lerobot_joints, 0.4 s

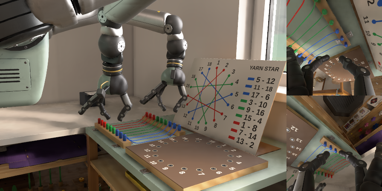R joints 112 9 -103 130 -59 -2 67, 338 70 108, 9 25 -96, -81 59 8, 23, tips 0 -21 145, 23 102 129, 0 20 147, -23 102 129. L joints 110 20 -119 80 -68 38 -63, 565 104 108, -21 -17 -96, 83 -56 -8, 24, tips 0 22 145, 23 -102 130, 0 -20 146, -23 -102 130. Torso joints 665. Base. Camera 91 -716 313, 40 90 -17, 91 -41 0
{"right_j1.pos": 112.0, "right_j2.pos": 9.0, "right_j3.pos": -103.5, "right_j4.pos": 129.5, "right_j5.pos": -58.6, "right_j6.pos": -1.5, "right_j7.pos": 67.5, "right_grip.pos": 18, "right_thumb_x.pos": 0.0, "right_thumb_y.pos": -21.0, "right_thumb_z.pos": 144.5, "right_index_x.pos": 23.0, "right_index_y.pos": 102.4, "right_index_z.pos": 129.2, "right_middle_x.pos": 0.0, "right_middle_y.pos": 19.7, "right_middle_z.pos": 146.6, "right_ring_x.pos": -23.0, "right_ring_y.pos": 102.4, "right_ring_z.pos": 129.2, "left_j1.pos": 109.6, "left_j2.pos": 19.7, "left_j3.pos": -119.2, "left_j4.pos": 79.8, "left_j5.pos": -68.2, "left_j6.pos": 37.5, "left_j7.pos": -62.8, "left_grip.pos": 19, "left_thumb_x.pos": 0.0, "left_thumb_y.pos": 21.8, "left_thumb_z.pos": 144.8, "left_index_x.pos": 23.0, "left_index_y.pos": -101.9, "left_index_z.pos": 129.9, "left_middle_x.pos": 0.0, "left_middle_y.pos": -20.1, "left_middle_z.pos": 146.5, "left_ring_x.pos": -23.0, "left_ring_y.pos": -101.9, "left_ring_z.pos": 129.9, "t1.pos": 665.2, "forward.pos": 0.0, "left.pos": 0.0, "turn_left.pos": 0.0}

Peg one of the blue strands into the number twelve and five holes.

{"right_j1.pos": 110.6, "right_j2.pos": 8.9, "right_j3.pos": -105.2, "right_j4.pos": 128.0, "right_j5.pos": -58.3, "right_j6.pos": -3.2, "right_j7.pos": 65.7, "right_grip.pos": 19, "right_thumb_x.pos": 0.0, "right_thumb_y.pos": -21.6, "right_thumb_z.pos": 145.1, "right_index_x.pos": 23.0, "right_index_y.pos": 102.4, "right_index_z.pos": 129.1, "right_middle_x.pos": 0.0, "right_middle_y.pos": 19.8, "right_middle_z.pos": 146.9, "right_ring_x.pos": -23.0, "right_ring_y.pos": 102.4, "right_ring_z.pos": 129.1, "left_j1.pos": 107.9, "left_j2.pos": 18.5, "left_j3.pos": -119.9, "left_j4.pos": 76.7, "left_j5.pos": -67.1, "left_j6.pos": 37.3, "left_j7.pos": -63.4, "left_grip.pos": 19, "left_thumb_x.pos": 0.0, "left_thumb_y.pos": 21.3, "left_thumb_z.pos": 144.8, "left_index_x.pos": 23.0, "left_index_y.pos": -103.4, "left_index_z.pos": 129.3, "left_middle_x.pos": 0.0, "left_middle_y.pos": -20.1, "left_middle_z.pos": 146.1, "left_ring_x.pos": -23.0, "left_ring_y.pos": -103.4, "left_ring_z.pos": 129.3, "t1.pos": 665.3, "forward.pos": 0.1, "left.pos": 0.1, "turn_left.pos": 0.0}
